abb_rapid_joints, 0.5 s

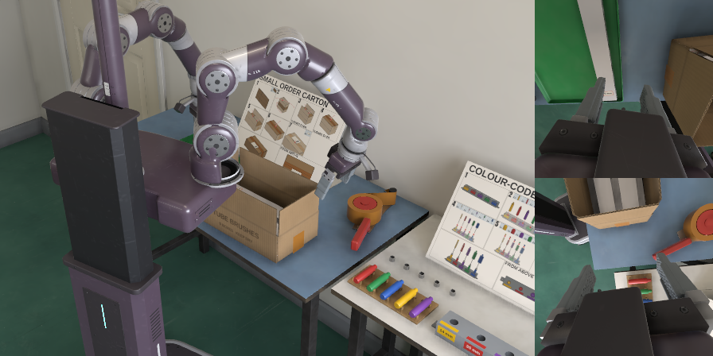R joints 56 3 57 82 18 54 -147, 277 -406 1032, 7 35 -93, 98 -21 -1, 94. L joints -9 23 52 73 1 32 -20, 450 124 944, -1 0 -100, -48 -88 1, 55. Torso joints 804. Base. Camera -1112 -998 2014, 73 42 -54, 50 -87 0
T_ROB_R: MoveAbsJ [55.9,2.9,57.4,82.0,18.2,54.2,-146.8], vmax, fine, tool0;
T_ROB_R: g_MoveTo 93.9;
T_ROB_L: MoveAbsJ [-9.1,23.2,51.8,73.5,0.7,31.9,-20.3], vmax, fine, tool0;
T_ROB_L: g_MoveTo 54.7;
Set_torso [803.5];
Set_base [0.0,0.0,0.0];

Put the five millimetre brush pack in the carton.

T_ROB_R: MoveAbsJ [55.9,2.8,57.4,82.1,18.2,54.2,-146.9], vmax, fine, tool0;
T_ROB_L: MoveAbsJ [-1.3,32.0,50.0,66.8,-0.7,31.2,-11.7], vmax, fine, tool0;
Set_base [-0.1,0.0,0.0];
